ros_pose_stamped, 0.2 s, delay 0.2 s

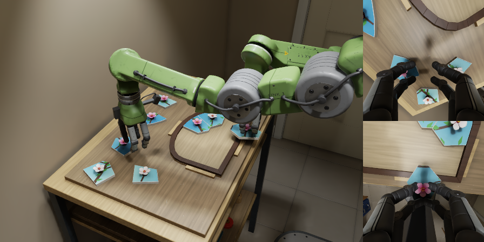R 370 0 913, 0 -1 -100, 13 -99 1, 14, tips 19 -15 146, 18 14 145, -18 5 142, -18 -6 142. L 655 205 912, 0 -1 -100, -82 57 0, 33, tips 18 24 146, 18 -24 146, -18 -24 147, -18 24 146. Base. Camera 180 830 1566, 36 -71 -60, -90 -44 -2
right_pose: {position: {x: 0.3697, y: 0.0001, z: 0.9128}, orientation: {x: 0.998, y: 0.064, z: -0.001, w: 0.003}}
right_gripper: {position: 0.0135}
right_thumb: {thumb_x: 0.0187, thumb_y: -0.0154, thumb_z: 0.1460}
right_index: {index_x: 0.0184, index_y: 0.0141, index_z: 0.1454}
right_middle: {middle_x: -0.0184, middle_y: 0.0052, middle_z: 0.1423}
right_ring: {ring_x: -0.0184, ring_y: -0.0057, ring_z: 0.1425}
left_pose: {position: {x: 0.6546, y: 0.2053, z: 0.9123}, orientation: {x: 0.464, y: -0.886, z: 0.003, w: 0.001}}
left_gripper: {position: 0.0327}
left_thumb: {thumb_x: 0.0185, thumb_y: 0.0244, thumb_z: 0.1463}
left_index: {index_x: 0.0184, index_y: -0.0242, index_z: 0.1464}
left_middle: {middle_x: -0.0184, middle_y: -0.0240, middle_z: 0.1470}
left_ring: {ring_x: -0.0184, ring_y: 0.0239, ring_z: 0.1464}
base: {forward: 0.0000, left: 0.0000, turn_left: 0.000}

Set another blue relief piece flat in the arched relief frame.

right_pose: {position: {x: 0.3704, y: -0.0001, z: 0.9061}, orientation: {x: 0.998, y: 0.064, z: -0.002, w: 0.001}}
right_gripper: {position: 0.0002}
right_thumb: {thumb_x: 0.0187, thumb_y: 0.0014, thumb_z: 0.1381}
right_index: {index_x: 0.0184, index_y: -0.0105, index_z: 0.1335}
right_middle: {middle_x: -0.0184, middle_y: -0.0086, middle_z: 0.1354}
right_ring: {ring_x: -0.0184, ring_y: 0.0082, ring_z: 0.1355}
left_pose: {position: {x: 0.6547, y: 0.2046, z: 0.9048}, orientation: {x: 0.464, y: -0.886, z: 0.003, w: -0.001}}
left_gripper: {position: 0.0323}
left_thumb: {thumb_x: 0.0185, thumb_y: 0.0243, thumb_z: 0.1462}
left_index: {index_x: 0.0184, index_y: -0.0236, index_z: 0.1466}
left_middle: {middle_x: -0.0184, middle_y: -0.0239, middle_z: 0.1470}
left_ring: {ring_x: -0.0184, ring_y: 0.0243, ring_z: 0.1463}
base: {forward: 0.0001, left: -0.0001, turn_left: 0.000}
